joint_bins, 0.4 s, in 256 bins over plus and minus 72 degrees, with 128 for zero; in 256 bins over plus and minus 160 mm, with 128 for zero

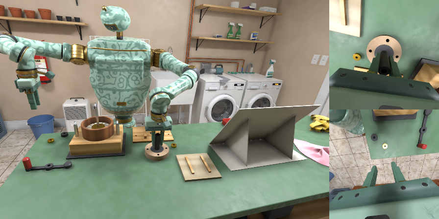R joints 126 68 -118 115 -113 102 -89, 427 -343 194, 0 0 -100, 98 20 0, 40. L joints 90 30 -95 77 113 -95 -103, 563 180 61, 0 0 -100, 1 -100 0, 24. Torso joints 313. Base. Camera 1196 81 493, -90 18 -39, 17 98 6

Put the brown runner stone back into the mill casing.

130 128 127 128 129 128 128 93 144 125 126 136 145 116 142 0 127 128 128 128
